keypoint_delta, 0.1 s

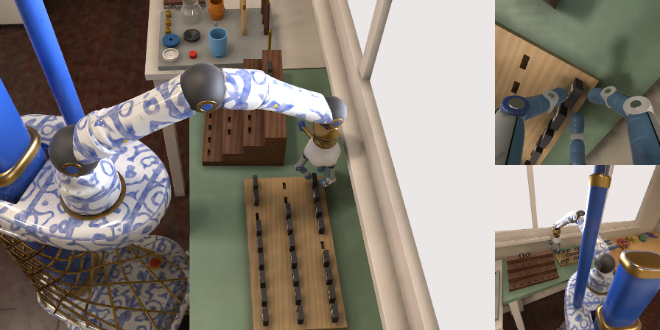R 198 1150 795, 0 100 0, 100 0 5, 30, tips 0 -24 147, 20 12 146, -20 11 147. Base. Camera 1218, 1 81 58, 100 -1 0

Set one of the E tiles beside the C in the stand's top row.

R500515500506499500494499499t500505500i497499501m504498500 B500500500
